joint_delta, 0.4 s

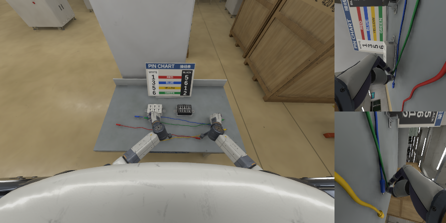R joints -3 30 -27 88 -40 -48 31, 500 -378 12, 25 -70 -67, 96 25 9, 0, tips 13 38 125, 16 53 126, 7 44 74, -10 40 66, -22 40 59. L joints 6 7 -45 84 -52 -67 28, 505 127 30, 30 68 -67, -94 32 -10, 0, tips 13 -39 126, 16 -54 126, 6 -44 68, -10 -41 60, -21 -40 54. Torso joints 853. Base. Head 0 58. Camera 118 1 750, 53 0 -85, 0 -100 0

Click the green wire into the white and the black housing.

R496507502519514490488500t503512497i502490496m500500497r500500497l501500497 L500500500501500500499500t503488497i501510497m500500500r500500500l501500499 B500500500 E499500
